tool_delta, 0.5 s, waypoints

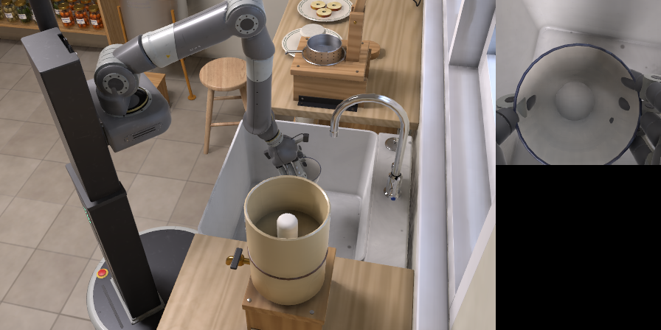R 118 1301 1282, 52 85 -7, -13 -1 -99, 96, tips 0 -61 175, 30 56 178, 0 58 178, -30 50 178. Camera 1520, -4 70 72, 100 6 0

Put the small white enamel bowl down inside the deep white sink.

R448501611501501500486t500518500i500486500m500484500r500491499
